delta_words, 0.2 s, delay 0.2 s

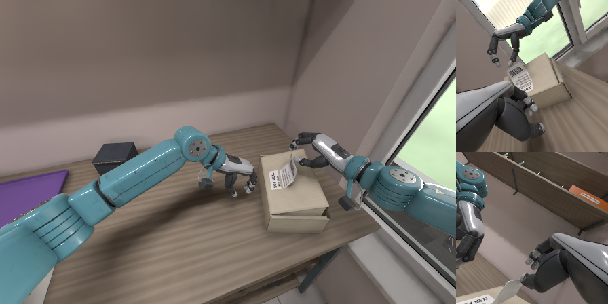R 194 350 411, -48 66 58, -32 -74 59, 19, tips 15 30 124, 21 64 126, 4 64 125. L 38 442 352, 9 100 -5, -92 6 -38, 26, tips 15 -27 125, 21 -68 126, 4 -68 125. Base. Head -4 40. Camera 542, 0 64 77, 100 0 0

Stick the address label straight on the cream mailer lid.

R right 0 close 1t500500500i500500500m500500500 L right 38 up 12 away 17 tipnear 4 ccw 13 tipright 9 close 1t500500500i500500500m500500500 B500500500
